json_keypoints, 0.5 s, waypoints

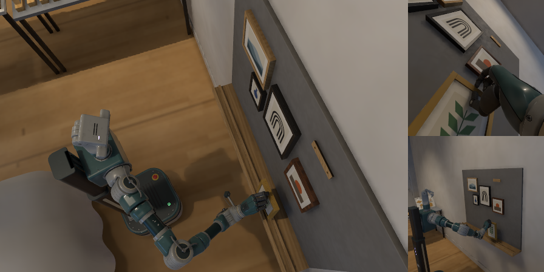R 592 -473 962, 98 -21 -7, 9 8 99, 3, tips 18 33 107, 20 57 109, 6 44 63, -10 41 57, -22 42 51. Base. Camera 283 -605 2326, 13 36 -92, 87 -49 -7
{"arm": {"points": [475.3, -447.9, 970.4, 591.3, -474.0, 950.7, 593.3, -472.3, 973.4], "thumb": [18.1, 33.1, 106.5], "index": [19.6, 57.5, 108.5], "middle": [6.1, 44.5, 63.1], "ring": [-10.2, 41.1, 56.6], "little": [-21.7, 42.0, 50.8]}, "base": [0.0, 0.0, 0.000]}

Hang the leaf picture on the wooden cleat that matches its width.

{"arm": {"points": [476.4, -453.6, 1092.5, 592.7, -479.3, 1074.2, 594.3, -478.2, 1094.1], "thumb": [18.7, 41.2, 101.4], "index": [20.2, 47.6, 103.4], "middle": [6.1, 44.6, 62.9], "ring": [-10.1, 43.1, 55.6], "little": [-21.3, 42.0, 50.5]}}
